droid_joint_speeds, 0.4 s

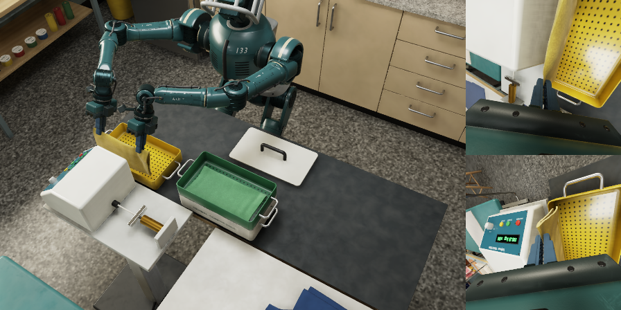R joints 106 44 -99 82 -96 74 -50, 620 -265 180, 45 -1 -89, -89 1 -45, 4. L joints 99 -8 -87 50 73 -83 -33, 618 -77 181, 46 0 -89, -89 2 -46, 4. Torso joints 299. Base. Camera 1308 813 1420, -52 -36 -77, -52 85 -6

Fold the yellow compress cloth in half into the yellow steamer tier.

[-0.01, -0.01, 0.00, -0.01, -0.02, -0.02, 0.00, 1.00, -0.01, -0.03, 0.00, -0.07, 0.00, 0.01, -0.04, 1.00, 0.000, 0.000, 0.000, 0.000]
